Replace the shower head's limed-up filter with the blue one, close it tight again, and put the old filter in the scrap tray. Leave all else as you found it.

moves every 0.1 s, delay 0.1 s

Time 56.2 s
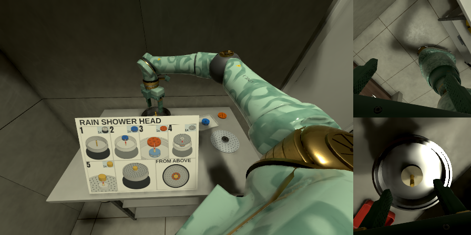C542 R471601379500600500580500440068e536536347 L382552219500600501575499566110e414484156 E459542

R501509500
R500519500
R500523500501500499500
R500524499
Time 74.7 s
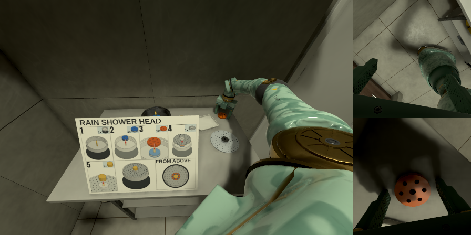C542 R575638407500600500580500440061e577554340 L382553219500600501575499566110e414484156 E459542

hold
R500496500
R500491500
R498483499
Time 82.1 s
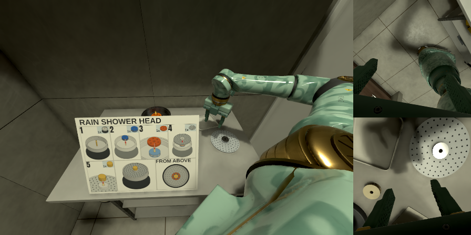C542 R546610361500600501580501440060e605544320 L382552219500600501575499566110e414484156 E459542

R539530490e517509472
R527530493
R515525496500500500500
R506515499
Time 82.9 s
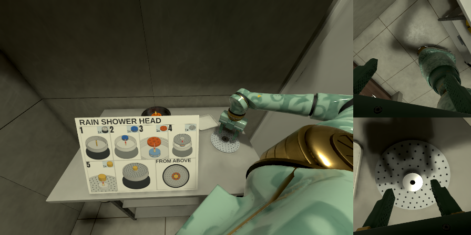C542 R564626356500600500580500440060e613548308 L382552219500600501575499566110e414484156 E459542

R500515500
R500518500
R500517500
R500513500e496495508
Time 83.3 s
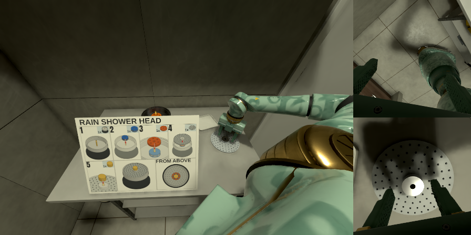C542 R564631356500600500580500440060e612548310 L382552219500600501575499566110e414484156 E459542

R501508500
hold
R500501499
hold
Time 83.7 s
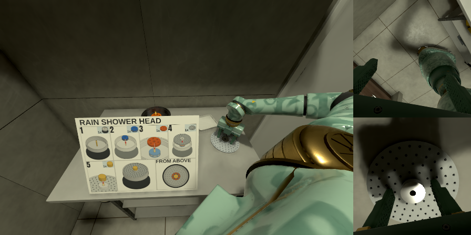C542 R564636356500600500580500440060e611547312 L382552219500600501575499566110e414484156 E459542

R500500500499500500463
hold
R500499500500500500500
hold
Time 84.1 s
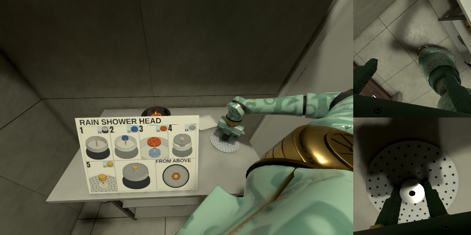C542 R564636356500600500580500440037e611547312 L382552219500600501575499566110e414484156 E459542

R500496500
R500491500
R498482500
R494473501
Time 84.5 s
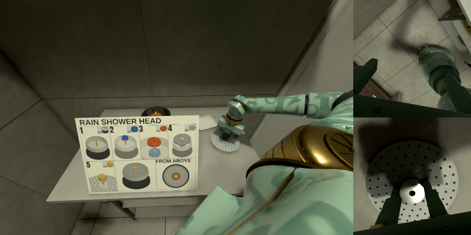C542 R564632356500600500580500440037e611547311 L382552219500600501575499566110e414484156 E459542

R485466503
R472463506
R462464509
R456468511
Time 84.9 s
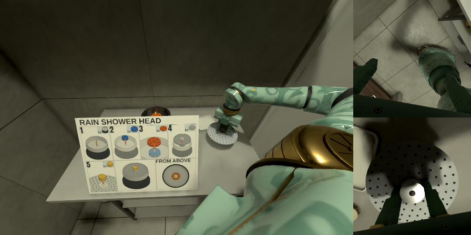C542 R555619358500600500580500440037e610545313 L382552219500600501575499566110e414484156 E459542

R452473512
R450476512
R449479512
R449482512
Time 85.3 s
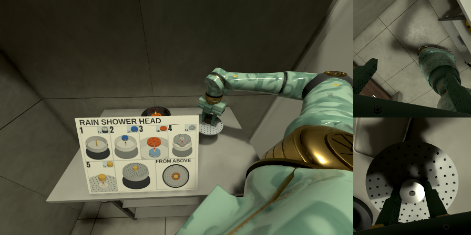C542 R535608363500600499580500440037e599543327 L382552219500600501575499566110e414484156 E459542

R448484512501500500500e457489530
R447485513e454487527
R447487513e453487523
R447489512e451492520
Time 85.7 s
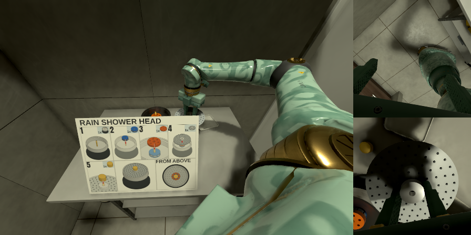C542 R512602369500600500580499440037e581539340 L382553219500600501575499566110e414484156 E459542

R447490513e450494516
R446492513
R446495513
R447499513
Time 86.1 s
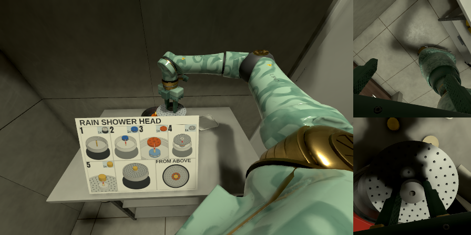C542 R486599375500600499580499439037e553535348 L382553219500600501575499566110e414484156 E459542

R454503511
R465507509
R480508506
hold
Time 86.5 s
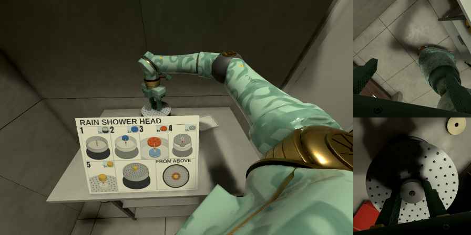C542 R471601378500600500580499440037e538536348 L382553219500600501575499566110e414484156 E459542

R500501501
R502500500
hold
hold
hold
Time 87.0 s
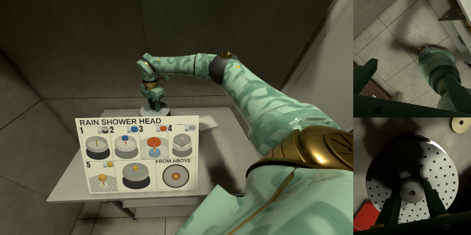C542 R470602379500600500580500440037e536537347 L382553219500600501575499566110e414484156 E459542

hold
R501500500
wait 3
R501500499
R501502499
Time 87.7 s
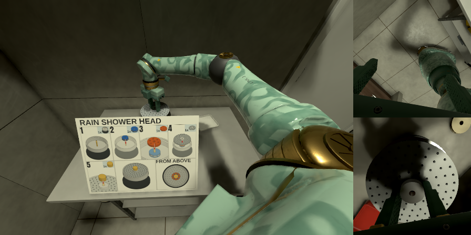C542 R471602379500600500580500440037e536537348 L382553219500600501575499566110e414484156 E459542

R501504499
R500506500
R500508500
R500510500
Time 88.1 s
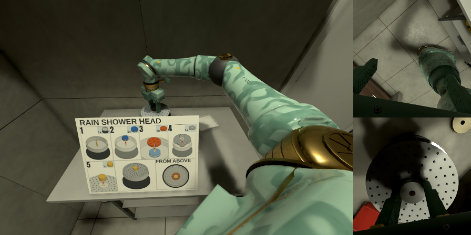C542 R471604379500600500580500440037e536538348 L382553219500600501575499566110e414484156 E459542

R500511499
R500511499
R500506500
hold
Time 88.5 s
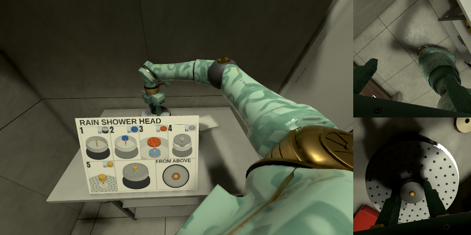C542 R471609379500600500580500440037e535541348 L382553219500600501575499566110e414484156 E459542

hold
R501499499
hold
R501500500
R500502500
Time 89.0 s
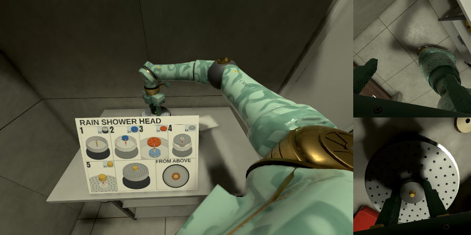C542 R471609379500600500580500440037e535541348 L382553219500600501575499566110e414484156 E459542

R500504499
R500505499
R500504500500500500524
R500502500
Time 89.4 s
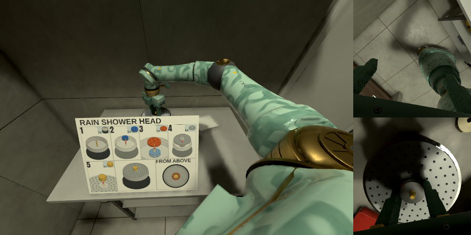C542 R471611379500600500580500440037e535542348 L382553219500600501575499566110e414484156 E459542

hold
hold
R501499500
R501495500
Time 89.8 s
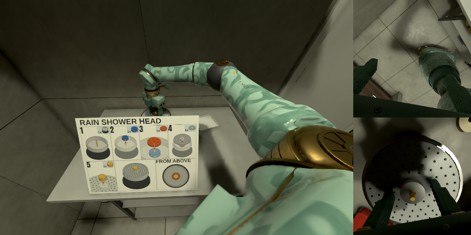C542 R471612379500600500580500440061e535543348 L382553219500600501575499566110e414484156 E459542

R501490500
R500485499
R501482500500499500500
R507483504500497500500
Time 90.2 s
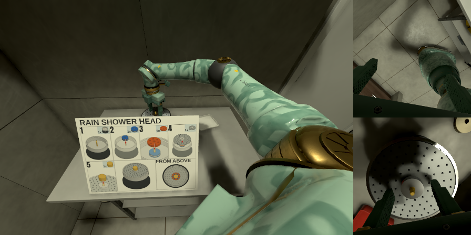C542 R471606379500600500580500440061e536539348 L382553219500600501575499566110e414484156 E459542

R516487509500494500492
R528494516500491500500
R537502522500488500500
R541511524500487500500
